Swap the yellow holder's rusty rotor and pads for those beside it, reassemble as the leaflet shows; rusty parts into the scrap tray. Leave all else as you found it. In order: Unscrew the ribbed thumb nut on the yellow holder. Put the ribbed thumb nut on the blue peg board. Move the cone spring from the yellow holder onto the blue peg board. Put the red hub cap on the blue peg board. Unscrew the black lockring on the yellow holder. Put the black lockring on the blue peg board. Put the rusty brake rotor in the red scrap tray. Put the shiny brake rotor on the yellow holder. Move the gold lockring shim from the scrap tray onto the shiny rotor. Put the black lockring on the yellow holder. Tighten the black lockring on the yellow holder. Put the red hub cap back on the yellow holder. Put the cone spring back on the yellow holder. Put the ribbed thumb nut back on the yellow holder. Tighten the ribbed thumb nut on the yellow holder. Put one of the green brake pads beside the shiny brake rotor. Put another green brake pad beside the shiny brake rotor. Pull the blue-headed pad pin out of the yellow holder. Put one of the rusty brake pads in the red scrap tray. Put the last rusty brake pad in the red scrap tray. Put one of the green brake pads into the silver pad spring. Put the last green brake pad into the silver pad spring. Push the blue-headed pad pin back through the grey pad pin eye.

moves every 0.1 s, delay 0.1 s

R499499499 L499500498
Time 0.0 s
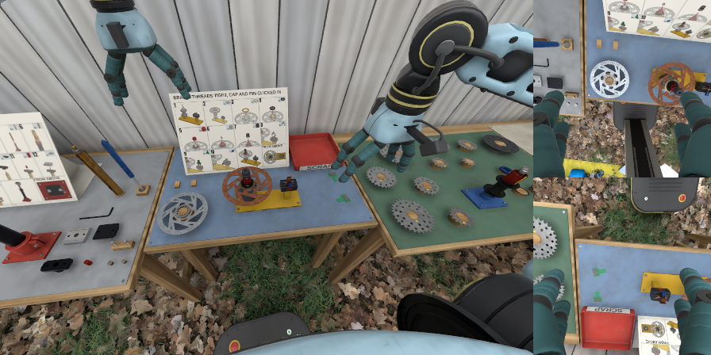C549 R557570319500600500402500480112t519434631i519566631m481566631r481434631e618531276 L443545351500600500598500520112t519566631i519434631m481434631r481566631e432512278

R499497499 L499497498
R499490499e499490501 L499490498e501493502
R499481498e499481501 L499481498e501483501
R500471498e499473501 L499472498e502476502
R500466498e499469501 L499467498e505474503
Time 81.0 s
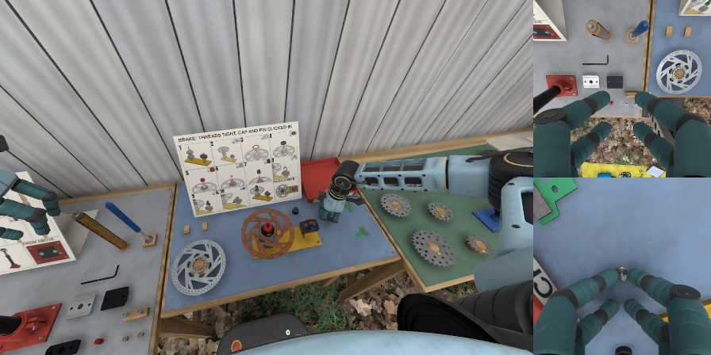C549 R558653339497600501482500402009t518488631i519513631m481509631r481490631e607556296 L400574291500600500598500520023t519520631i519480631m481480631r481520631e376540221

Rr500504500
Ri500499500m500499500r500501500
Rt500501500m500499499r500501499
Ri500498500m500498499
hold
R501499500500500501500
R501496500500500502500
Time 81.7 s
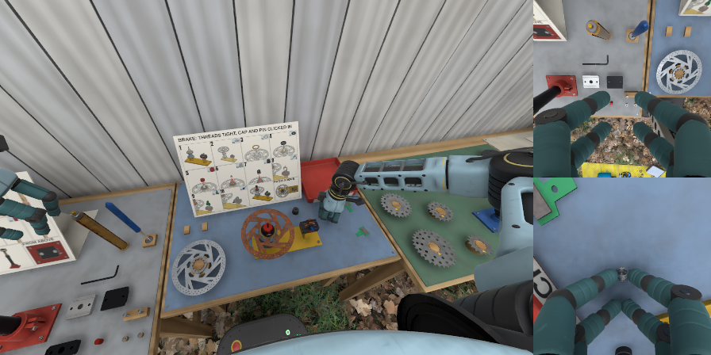C549 R558653339497600501482500402009t518488631i519513631m481506631r481492631e607556296 L400574291500600500598500520023t519520631i519480631m481480631r481520631e376540221

R500493500501500506500
R499491499502499513500
R497491499503499520500
R495492499504499527500
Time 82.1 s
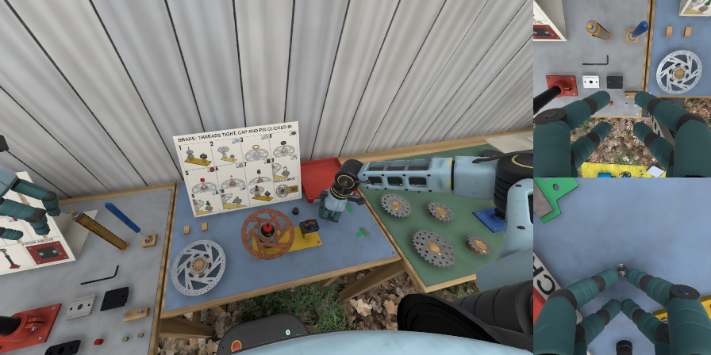C549 R558652339491600502482500402007t518489631i519512631m481506631r481492631e610555293 L400574291500600500598500520023t519520631i519480631m481480631r481520631e376540221

R493493500505499531500t500505500i500495500r500504500
R493495500506499533500
R493496501506499534500t500505500i500495500
R494497502506499535500t500504500i500495500
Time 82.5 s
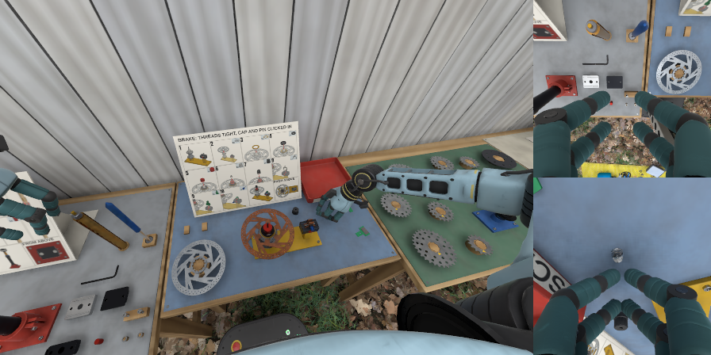C549 R555650339461592505484499401001t518492631i519509631m481506631r481492631e616557285 L400574291500600500598500520023t519520631i519480631m481480631r481520631e376540221

R494499502506500534500t500501500i500498500m500496499r500503499
R496500502506500527500t500501499i500498499r500504499
R498500502t500502499i500498499
Rt500502499
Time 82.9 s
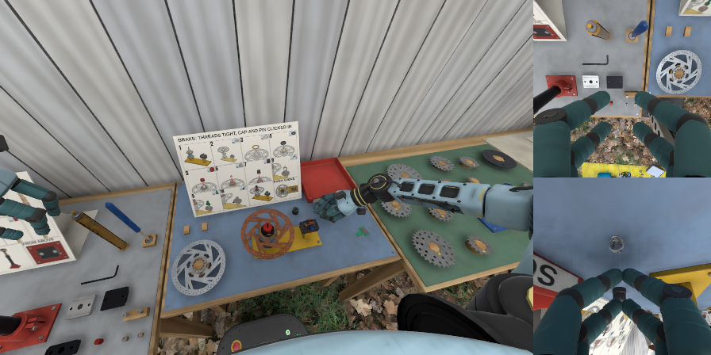C549 R552649339432572509485499401000t518493631i519507632m481506632r481493632e618562281 L400574291500600500598500520023t519520631i519480631m481480631r481520631e376540221

hold
hold
hold
hold
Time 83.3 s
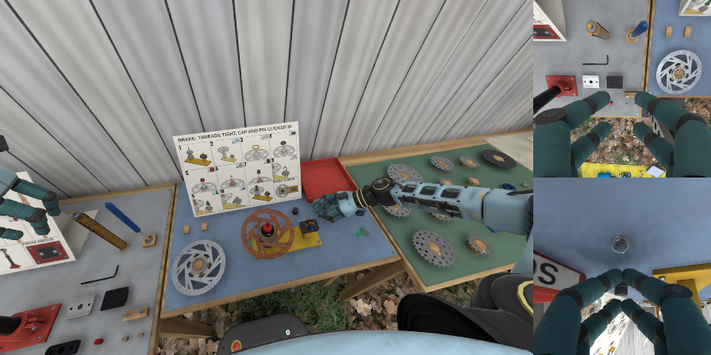C549 R552649340427567511485500401000t518494631i519507631m481506632r481493632e618563281 L400574291500600500598500520023t519520631i519480631m481480631r481520631e376540221

R502497498498502489500t500501500m500497499r500503499
R504495498496503478500t500496500i500503499m500503499r500498499
R506493499495503470500t500491500i500508500m500509499r500491499
R507494500495502466500t500489500i500510500m500511499r500489499
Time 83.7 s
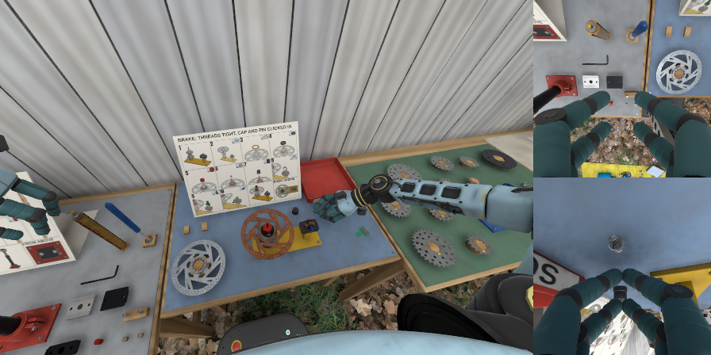C549 R552648339437577510484499401000t518492631i519508631m481507632r481492632e618561280 L400574291500600500598500520023t519520631i519480631m481480631r481520631e375540221

R509497501495502465500
R510500501495501464500i500505500
R511502502495501463500
R510503501495500465500
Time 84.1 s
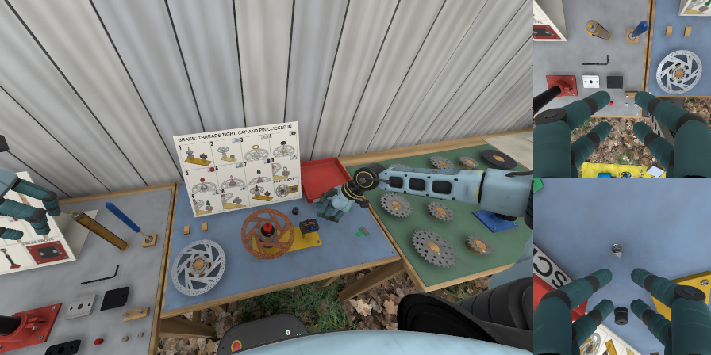C549 R556648339469595504482499402019t518482631i519517631m481517631r481482631e616556285 L400574291500600500598500520023t519520631i519480631m481480631r481520631e376540221

R508502501497501474500
R505500501499500484500
hold
R501499500500500497500
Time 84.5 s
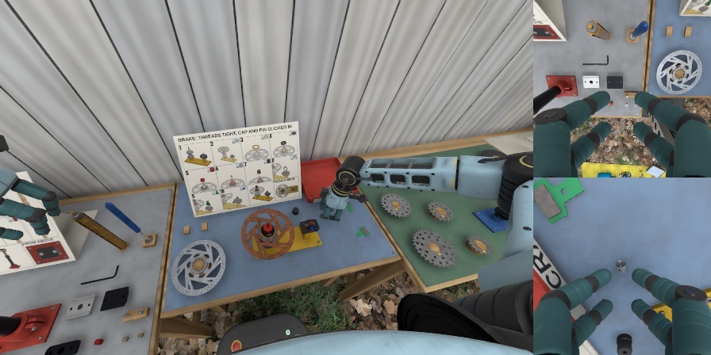C549 R559649339495600501482500402019t518482631i519518631m481518631r481482631e610555293 L400574291500600500598500520023t519520631i519480631m481480631r481520631e376540221

R501500499
hold
R501502499500498500500
R501507498500494500500
R501511498500493500500
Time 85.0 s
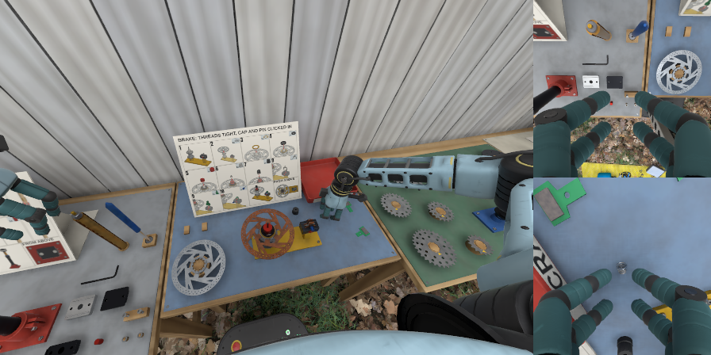C549 R559649339497600501482500402019t518482631i519518631m481518631r481482631e609555294 L400574291500600500598500520023t519520631i519480631m481480631r481520631e376540221

R501512498
R501510499500497500500
hold
hold
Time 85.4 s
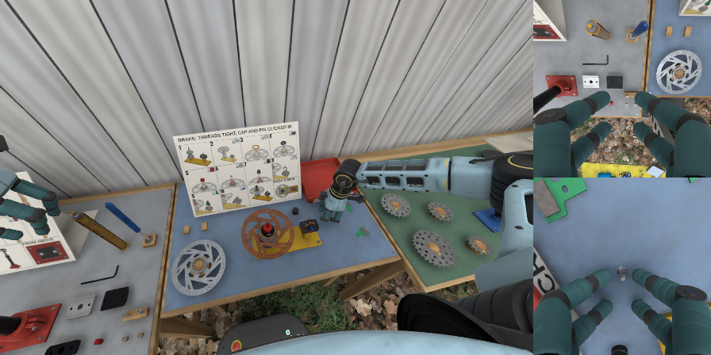C549 R559653339497600500488500401019t518482631i519518631m481518631r481482631e608556295 L400574291500600500598500520023t519520631i519480631m481480631r481520631e376540221

hold
Rt500505500i500494500m500495500r500505500
hold
Rt500506500
Rt500506500i500494500m500495500r500505500
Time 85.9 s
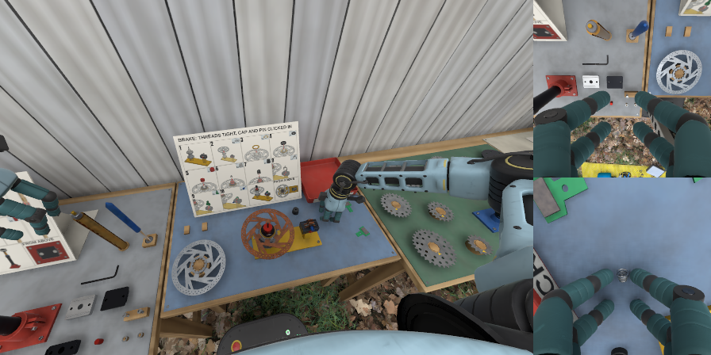C549 R559653339497600500489500401013t518485631i519514631m481515631r481485631e608557295 L400574291500600500598500520023t519520631i519480631m481480631r481520631e376540221

Rt500506500i500494500m500495500r500505500
Rt500500499i500499500m500495500r500505500
R500501499t500499499m500495500r500505500
Ri500500499m500495500r500505500
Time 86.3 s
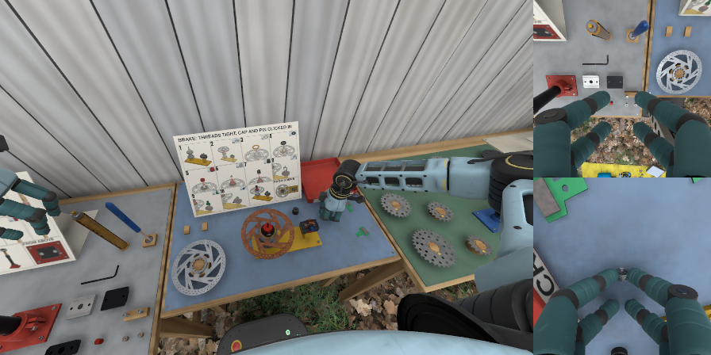C549 R559653339497600500489500401008t518488632i519512632m481510631r481490631e608556295 L400574291500600500598500520023t519520631i519480631m481480631r481520631e376540221

Rm500496500r500505500
Rt500502499i500497499m500499499r500500499
Ri500496499r500500499
hold
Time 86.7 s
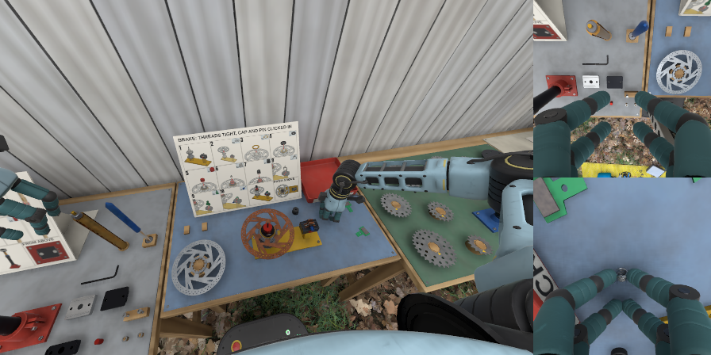C549 R559653339497600500489500401009t518487631i519512631m481507631r481493631e608557295 L400574291500600500598500520023t519520631i519480631m481480631r481520631e376540221

Rt500502500
hold
hold
hold
